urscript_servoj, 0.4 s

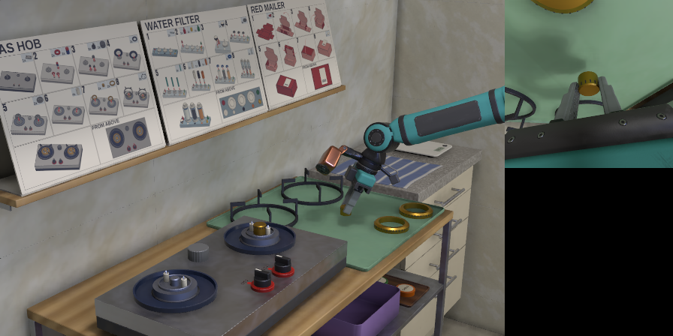R joints -4 -1 113 15 47 -36, 701 87 65, 35 21 -91, -53 85 0, 31. Camera -75 1906 831, 49 -81 -31, -86 -51 0
servoj([-0.0698, -0.0142, 1.9686, 0.2580, 0.8267, -0.6299])
rq_move(183)

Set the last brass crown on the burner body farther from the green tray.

servoj([-0.2928, -0.0016, 1.8678, 0.1437, 0.8694, -0.3376])
rq_move(206)
